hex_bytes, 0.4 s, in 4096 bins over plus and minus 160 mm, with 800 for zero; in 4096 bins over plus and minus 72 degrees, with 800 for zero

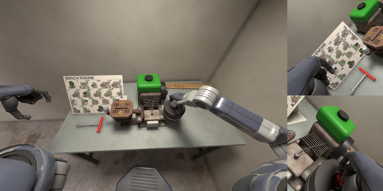R 181 468 338, 0 100 0, -26 0 97, 29, tips 17 17 107, 16 77 107, 6 43 74, -10 40 66, -22 39 60. L -410 308 219, 1 100 0, -26 0 -97, 44, tips 15 -6 120, 15 -88 122, 7 -44 74, -10 -40 66, -21 -39 59. Base. Head 5 47. Camera 671, 0 73 68, 100 0 0

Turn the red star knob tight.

6E48777FF800800800B448008008008008008008008008008008008008008008007F27FA8078008008008908008008008008008008008008008008008008008008007FE801801800800
